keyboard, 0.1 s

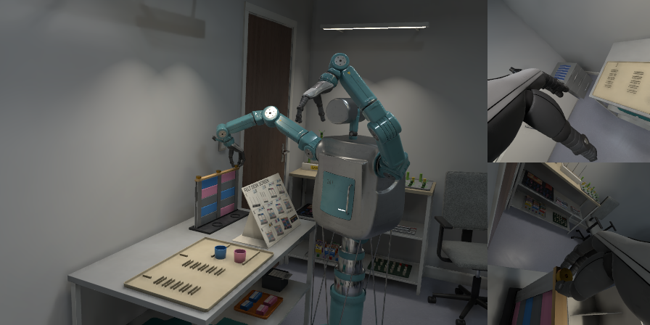R -27 469 2411, -1 100 0, 85 1 53, 19, tips 14 29 124, 22 63 125, 4 64 125. L 248 126 1571, 0 100 0, 84 0 54, 96, tips 15 12 123, 21 -106 124, 4 -106 125. Base. Camera 750, 1 18 98, 100 -4 0

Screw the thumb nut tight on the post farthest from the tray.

R> a1 w1 e12 x15
